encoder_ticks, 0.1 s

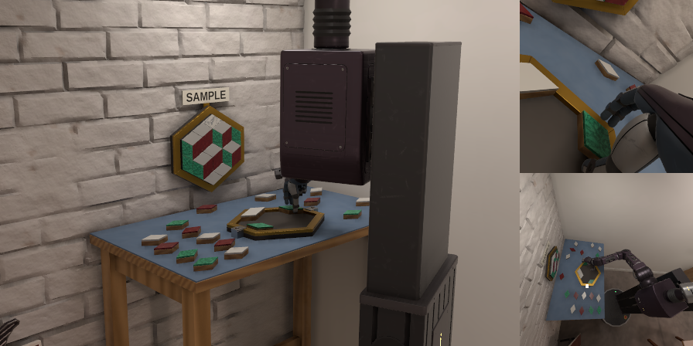R joints -30 52 19 110 12 -65 65, 345 -502 35, 7 -13 -99, 64 -76 15, 48, tips 12 9 104, 19 70 105, 6 70 105, -8 34 53, -18 33 49. Torso joints 730. Base. Camera -351 1046 494, 45 -87 -21, -89 -46 0
1706,2635,2264,3303,2189,1311,2786,48,12,9,104,19,70,105,6,70,105,-8,34,53,-18,33,49,730,0,0,2048

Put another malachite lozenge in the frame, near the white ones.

1778,2651,2203,3284,2185,1286,2798,48,12,9,104,19,70,105,6,70,105,-8,34,55,-18,33,50,730,0,0,2048
